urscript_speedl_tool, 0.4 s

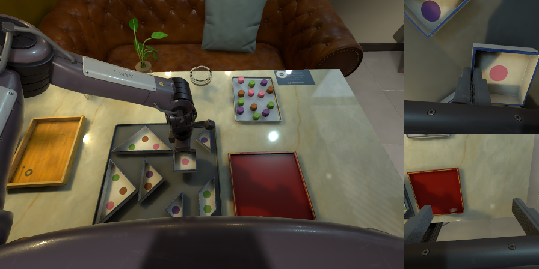R 427 211 343, 0 100 0, 100 0 3, 110. L -62 638 320, 0 100 0, 4 0 -100, 2. Base. Camera 695, 0 86 51, 100 0 0

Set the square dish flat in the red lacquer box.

speedl(in_tool([-0.001, 0.000, 0.000, 0.00, 0.00, 0.00]), a=5) # right
rq_move(0) # right
speedl(in_tool([0.076, 0.017, -0.061, 0.01, 0.00, -0.50]), a=5) # left
rq_move(255) # left
set_base([0.000, 0.000, 0.000])
